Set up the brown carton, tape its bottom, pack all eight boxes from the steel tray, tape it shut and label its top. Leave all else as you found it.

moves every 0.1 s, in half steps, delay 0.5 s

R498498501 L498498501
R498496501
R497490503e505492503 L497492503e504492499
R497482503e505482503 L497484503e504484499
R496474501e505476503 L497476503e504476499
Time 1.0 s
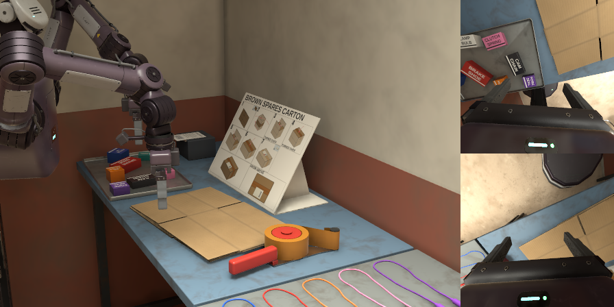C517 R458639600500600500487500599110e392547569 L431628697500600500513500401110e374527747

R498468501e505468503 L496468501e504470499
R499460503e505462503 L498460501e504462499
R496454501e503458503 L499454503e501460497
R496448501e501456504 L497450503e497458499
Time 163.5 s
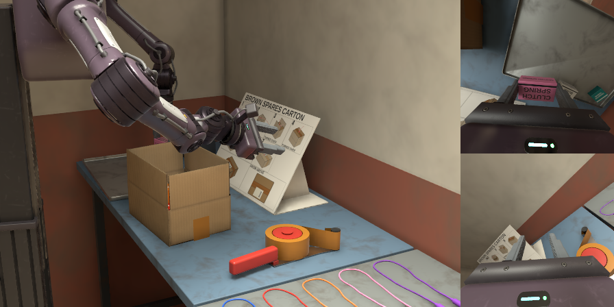C517 R529605608578532554524564427050e456553502 L446641728499600497432501573071e393522745

L526440391501446504500e592500494
L524444392501448504500
L521450388501448504500
L521454382503448501500e630478461
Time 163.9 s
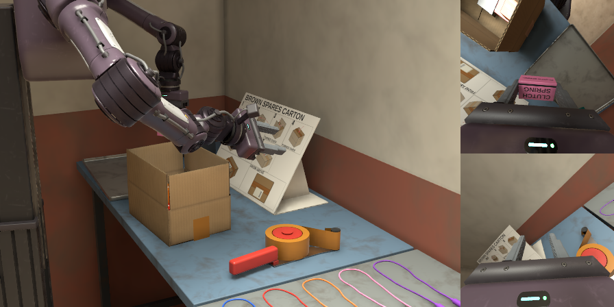C517 R529605608578533554524564427050e456553503 L453625707497600495409499541071e398522745

Re501500502 L521462380503450501500e643448435
L519474381504452501500e644436412
L515498384506456498500e630472395
L515526388506460498500
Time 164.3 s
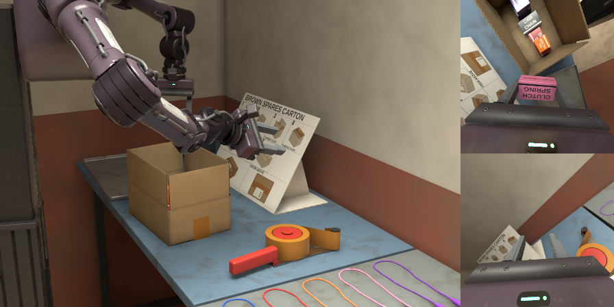C517 R529605608578533554524564427050e456553502 L459612683496600494400496502071e417523744

L509562411503468497500
L505594450501482497500
L499616484501492497500
L498622501e503572478
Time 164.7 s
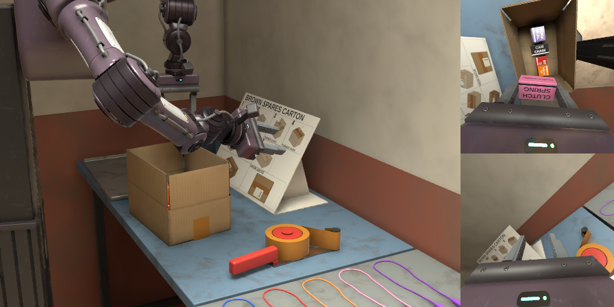C517 R530605608578532554524564427050e456552503 L464606657498600497406497466071e447514729

L497622505e496566482
L497618505e493564483
L497606505e491558484
L499588503e491548484
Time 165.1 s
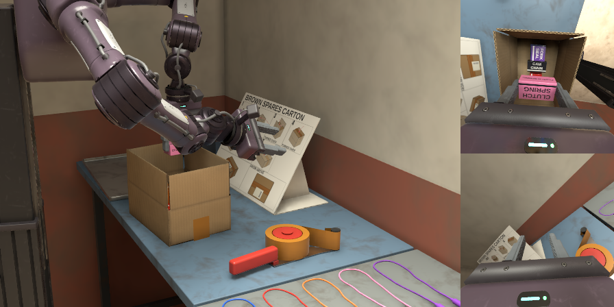C517 R530605607578532554524564427050e456553502 L466622640499600500415500448071e465523709

L497568503e492536488
L497550505e494526489
L497530505
hold
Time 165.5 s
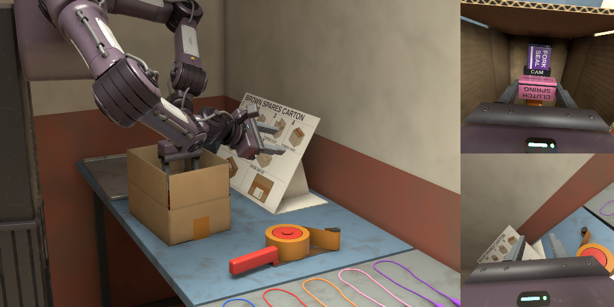C517 R529605608578533554524564427050e456553502 L466649640500600501415500447071e465538703

hold
hold
L498502501500500500517
hold
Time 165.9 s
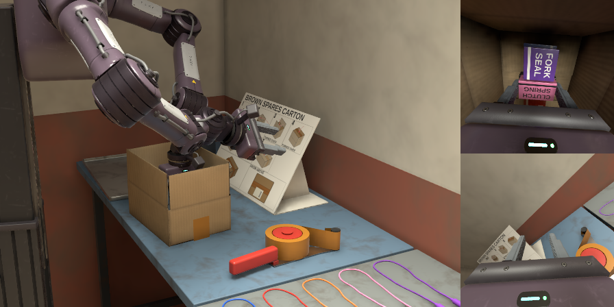C517 R529605608578533554524564427050e456553502 L466663640500600500415500448071e464547700

hold
hold
hold
hold
L496480501
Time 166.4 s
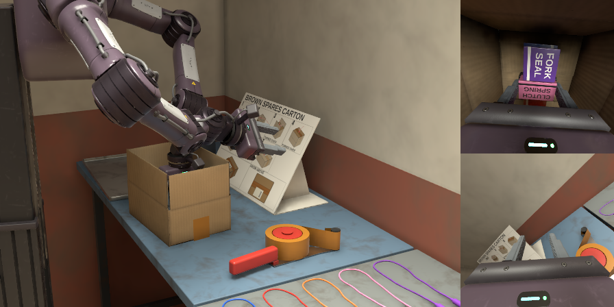C517 R529605608578532554524564427050e456552502 L466663640500600500415500448071e464548700

L496450501
L499420503
L499394503e510440524
L497382503e510430524
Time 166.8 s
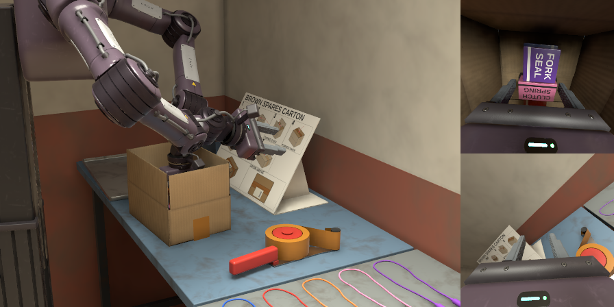C517 R530605608578533554524564427050e456553502 L466663640500600500415500448088e464548700

L496378501e506434519
L496380506501498502500e501432523
L494382514501494502500e497418524
L486402542500488500500e477414541
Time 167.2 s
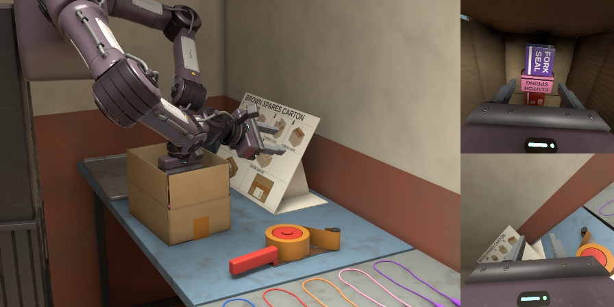C517 R529605608578532554524564427050e456552502 L466653640501600500415500448088e464543703

L474440584500480500500e443442577
L466476612499474503500e410476600
L466502622499472503500
L469516621500470500500
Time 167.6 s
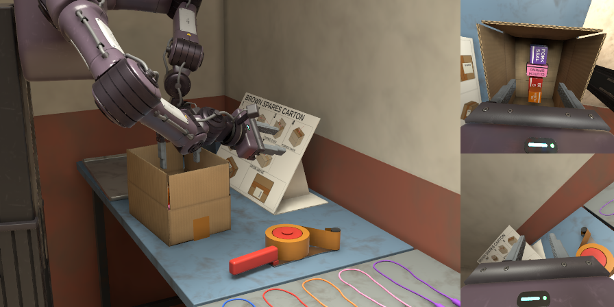C517 R529605608578532554524564427050e456553502 L466627641500600500415500447088e465528708

L471524619500468500500
L472530616500468500500
L474534615502468499500
L476536615502466499500
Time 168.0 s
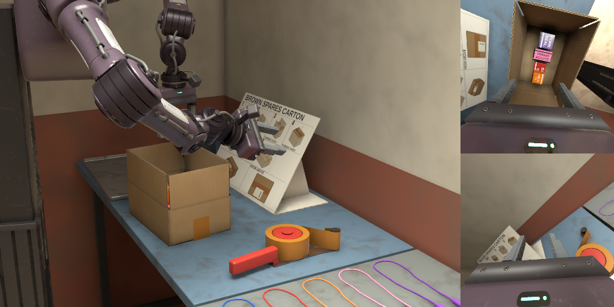C517 R530605608578532554524564427050e456552502 L462612656500600500423500436088e453515724

L476536615501462502500
L476538615501460502500
L478540614502460499500
L477544612502460499500
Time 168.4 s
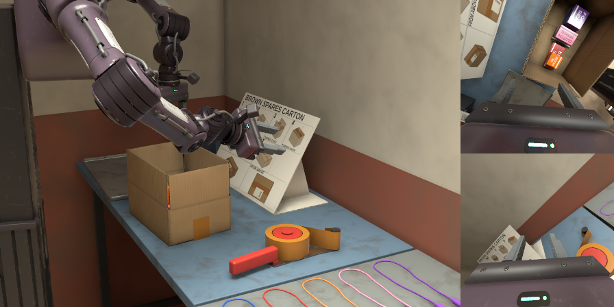C517 R529605608578533554524564427050e456553502 L456618683500600499441499419088e422518742

L476546608500458500500
L475548607502456499500
L475552607502456499500
L472556603502458499500
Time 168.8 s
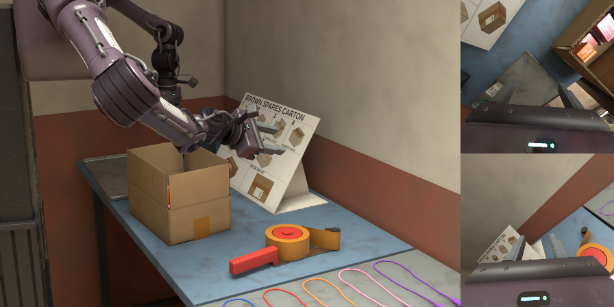C517 R529605608578533554524564427050e456553502 L451626709500600499466499406088e397521745

L471558600502462499500
L476550583502470499500
L481536559502480499500
L487520531501488497500
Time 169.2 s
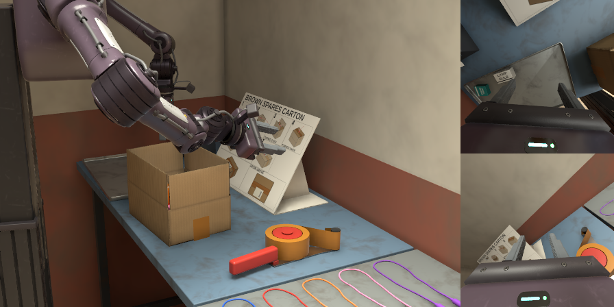C517 R529605608578533554524564427050e456553502 L446637734500600499498499400088e388521744

L493506511
hold
hold
hold
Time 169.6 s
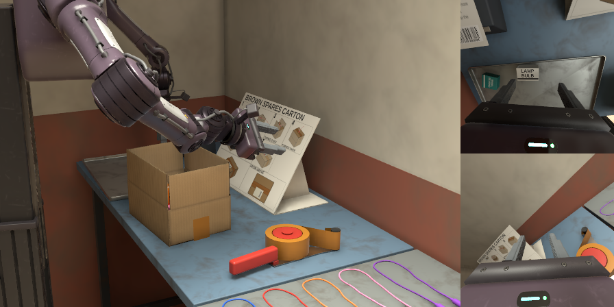C517 R529605608578533554524564427050e456553502 L440650756500600500526500404088e393523745

hold
L501522497500500500492
L501546497e542526499
L501552496
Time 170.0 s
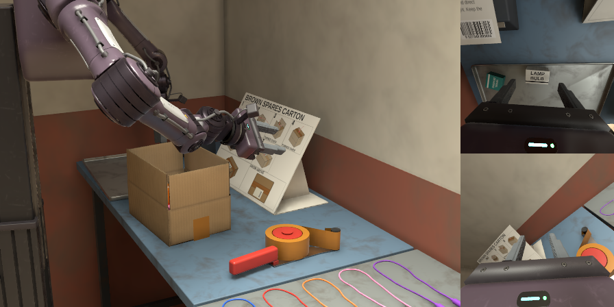C517 R529605608578533554524564427050e456553502 L439653761501600500531500405088e395523745

L498548494
L501542497
L497534497
L497518497
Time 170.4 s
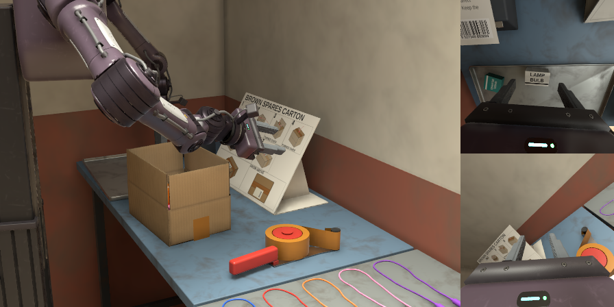C517 R529605608578533554524564427050e456553502 L439656761501600500531500405088e397524745

L497504499
hold
hold
L499498498500500500475
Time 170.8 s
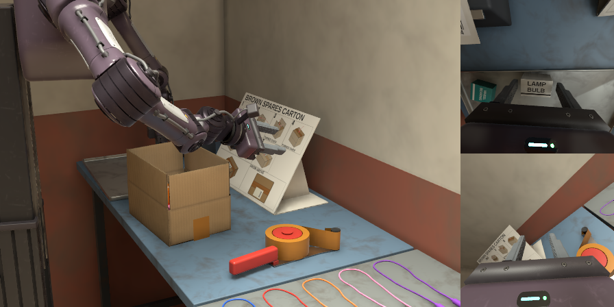C517 R529605608578533554524564427050e456553503 L440667760500600500531499405080e405530744

hold
hold
hold
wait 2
L497492499
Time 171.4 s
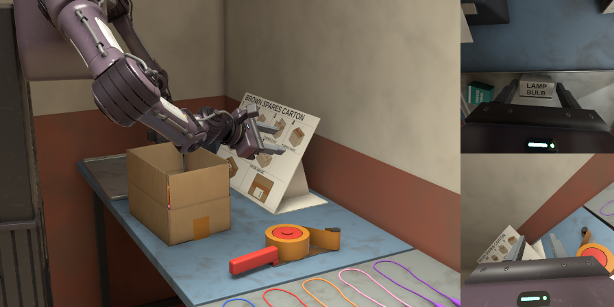C517 R529605608578533554524564427050e456553502 L440669760501600500531500405080e407532744

L497466499500500500492
L499434496500502500500
L499412490500520500500
L500406481501544502500
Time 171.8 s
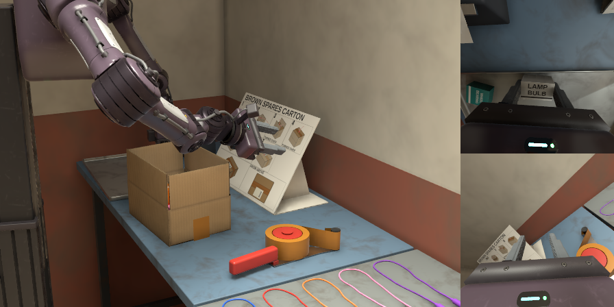C517 R529605608578533554524564427050e456553502 L440669760501600500531500405060e407532744

L506414460501568502500
L512428439500586500500
L517442427500594500500
L519454421501596502500
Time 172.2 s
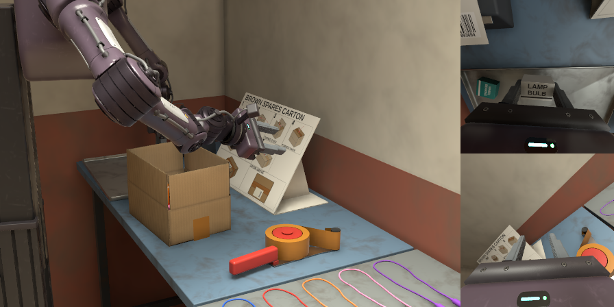C517 R529605609578533554524564427050e456553502 L440659760501600500529500404060e402528745

L519460416501596502500
L518464412498594501500
L518466412498594501500
L516468413500594500500
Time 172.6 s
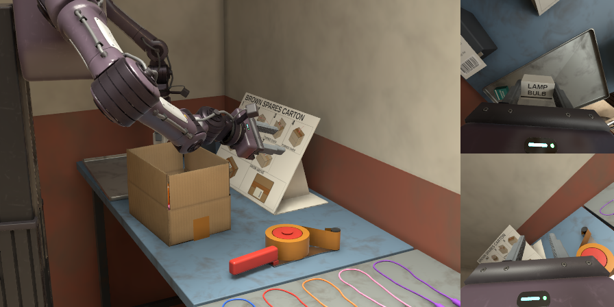C517 R529605608578533554524564427050e456553502 L442641750501600500474500403060e388521744

L518468410500594500500
L518468410500594500500
L518466410500594500500
L517466409498594501500e561508506
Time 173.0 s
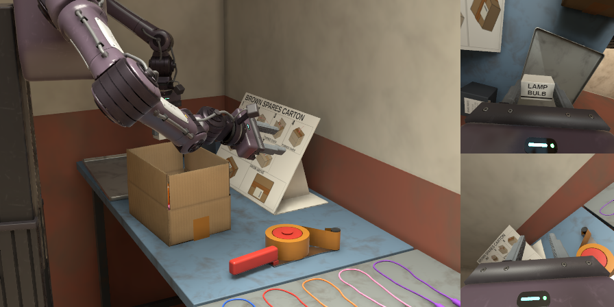C517 R529605608578533554524564427050e456553503 L446633732500600500416499445060e387520744

L517466409498594501500e571504505
L518464410499592498500e580504495
L513464410500592500500e588506493
L513464410500594500500e598500485
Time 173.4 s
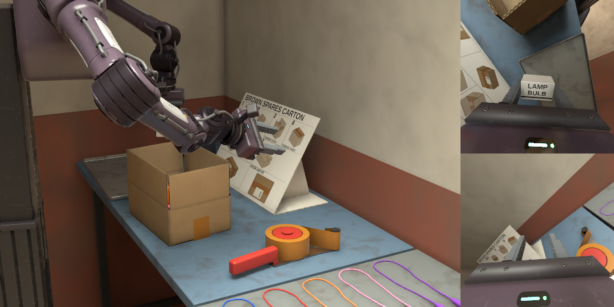C517 R529605608578533554524564427050e456553503 L450626713500600500401500516060e392521745

L513466410500594500500e606494477
L511468408499594498500e614472464
L509472409497592499500e615460453
L509476415500592500500e612452437
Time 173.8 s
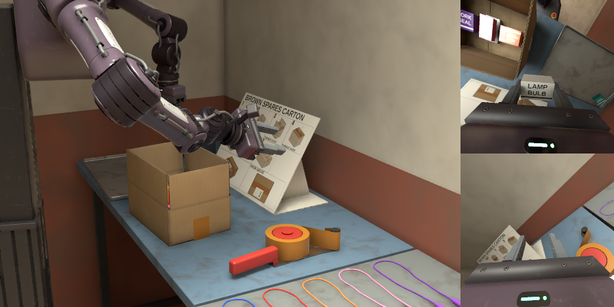C517 R529605608578533554524564427050e456553503 L454618693500600500437500577060e407522745

L505488418500594500500e601462430
L503508425500592500500
L501544443500582500500
L499578465497568499500
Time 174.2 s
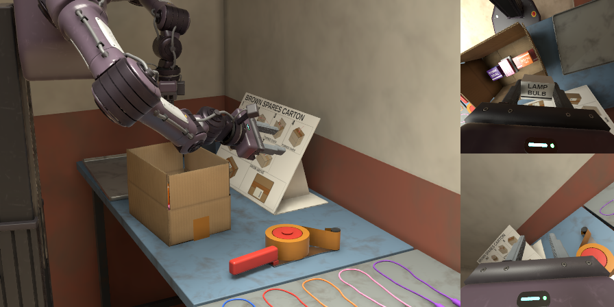C517 R529605608578533554524564427050e456552503 L457611673500600500505500600060e430520739

L498604486497540499500
L497618499
L499620503
L499616503
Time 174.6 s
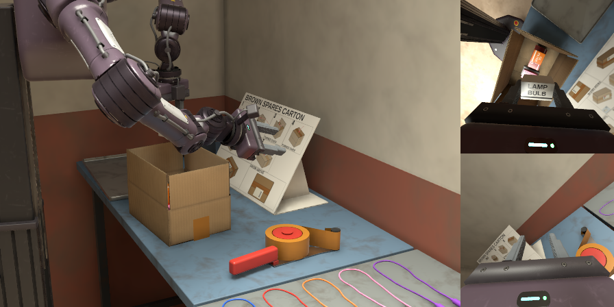C517 R529605608578533554524564427050e456553503 L459611656500600501569500572060e453513724

L497600503
L497582503
L499560503
L499540503e491530497
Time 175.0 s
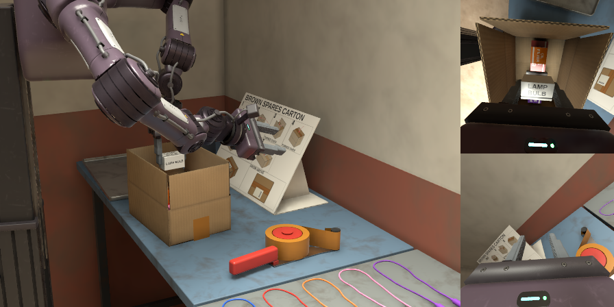C517 R529605608578533554524564427050e456552502 L459635652500600500585500552060e459526717

L497520503500500500500e490520501
hold
hold
hold
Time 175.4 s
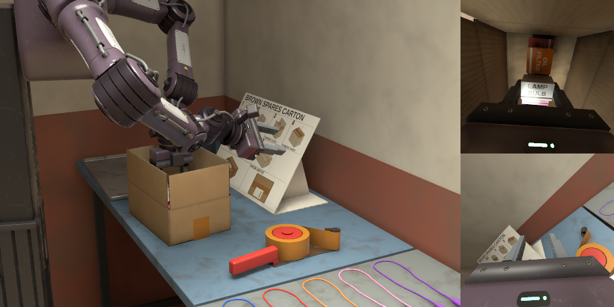C517 R529605608578533554524564427050e456552502 L459656652500600500585500553060e459540713

hold
hold
L499500503
hold
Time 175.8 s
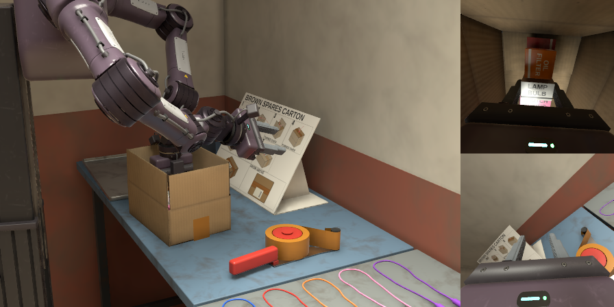C517 R529605608578533554524564427050e456552503 L459660652500600500585500553060e457544712

hold
hold
L498500501500500500518
hold
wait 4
